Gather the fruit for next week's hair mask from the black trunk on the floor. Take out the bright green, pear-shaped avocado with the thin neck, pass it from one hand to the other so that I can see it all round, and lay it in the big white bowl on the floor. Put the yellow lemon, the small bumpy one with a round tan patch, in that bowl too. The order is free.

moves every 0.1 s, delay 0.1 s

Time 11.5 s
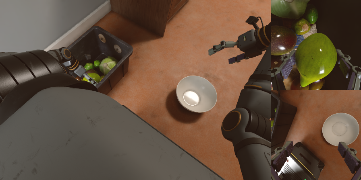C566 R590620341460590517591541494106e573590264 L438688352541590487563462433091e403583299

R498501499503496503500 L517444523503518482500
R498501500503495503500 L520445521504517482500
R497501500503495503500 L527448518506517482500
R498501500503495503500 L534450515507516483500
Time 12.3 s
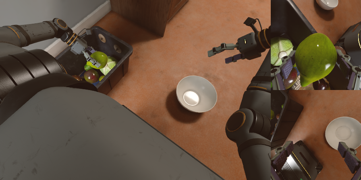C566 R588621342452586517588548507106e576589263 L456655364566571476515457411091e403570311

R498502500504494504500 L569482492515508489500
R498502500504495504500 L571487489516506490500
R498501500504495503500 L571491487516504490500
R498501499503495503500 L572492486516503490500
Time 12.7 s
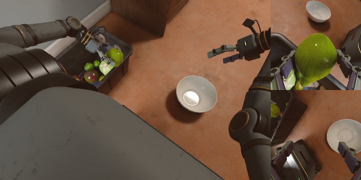C566 R588622342447583517584551515106e577589263 L479649362573566480499471404091e404572310

R498501499503495503500 L572492487515503491500
R498501500503495504500 L573492487515504491500
R498502500503495503500 L573491488516504491500
R498501500502496503500 L573491487516504491500
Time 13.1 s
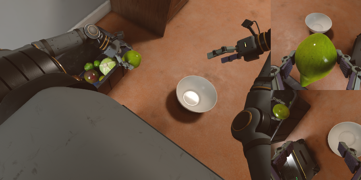C566 R587623342443580517582554521106e578588263 L502647357578561487493489401091e409588304

R498501499502496503500 L573491487516503491500
R498500499502496503500 L573491487516503491500
L573492487516503491500
R499500500502497502500 L573492487516504491500
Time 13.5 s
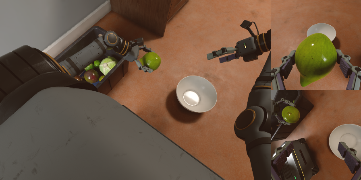C566 R586624342439578515578556526106e579586264 L526646353584555494488508401091e426607295

R499500500502497502500 L573492486515504491500
R499500500502497502500 L572491486515504491500
R499500499 L568491487514503492500
R498500499501498501500 L562492488513503492500
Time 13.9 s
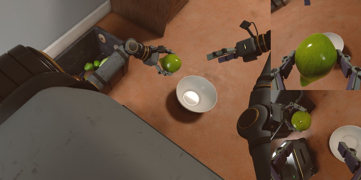C566 R586624342437576515576558530106e580585264 L550644349588547498484526405091e449619286

R498500499501498501500 L553492490511502494500
R499499499501498501500 L542494491509502495500
R499499499501499501500 L527495494506501497500
hold
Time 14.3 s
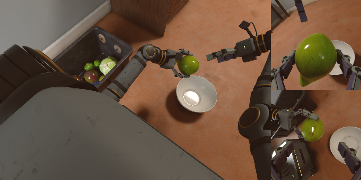C566 R585625342435575514575558533106e580584264 L568642346592540501483540410091e467621280

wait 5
R499498499
hold
hold
hold
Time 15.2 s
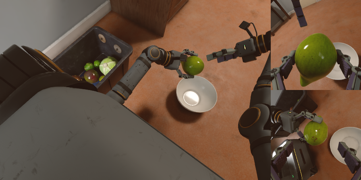C566 R585625342435575514574558533106e580584264 L571642346592539502484542411091e470621279

R493506500501501500500
R486514501501502499500
R478524502502502499500
R474528503502502498500
R473530505
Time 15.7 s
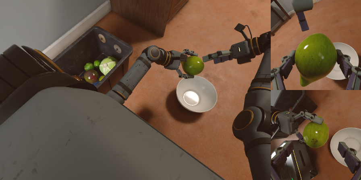C566 R582629343436575516575558532106e577588263 L571642346592539502484542411091e470621279

R475528505
R479523505500501500500
R484518503
R490510502
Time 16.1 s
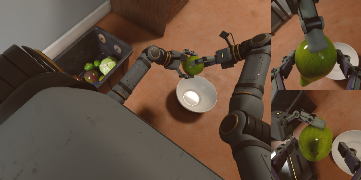C566 R573639344436575517576557532106e572592263 L572642346592539502484542411091e471621279

hold
hold
hold
hold
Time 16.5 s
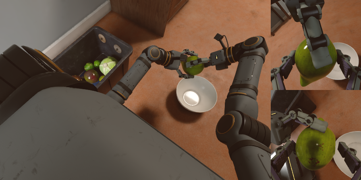C566 R571641345437575518576557532106e570593263 L572642346592539502484542411091e471621279

R500499500500500500482
hold
hold
hold
hold
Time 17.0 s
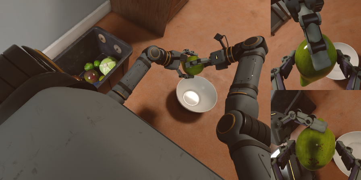C566 R571642345436575517576557532092e570593263 L572642346592539502484542411091e471621279

hold
hold
R499498499501500500496
hold
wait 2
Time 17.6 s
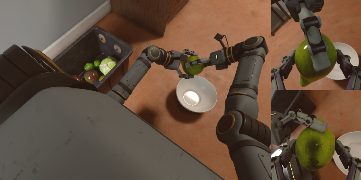C566 R571642345437575518576557532092e570593263 L571642345592539502484543411091e470621279

R500499499500500500500
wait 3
L500499500500500500514
hold
hold
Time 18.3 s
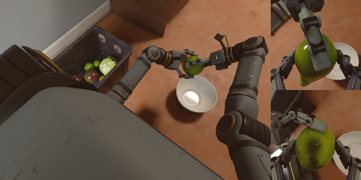C566 R571642345437575518576557532092e570593263 L572642345592539502484542411092e471621279

hold
hold
L500499499
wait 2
L494497499
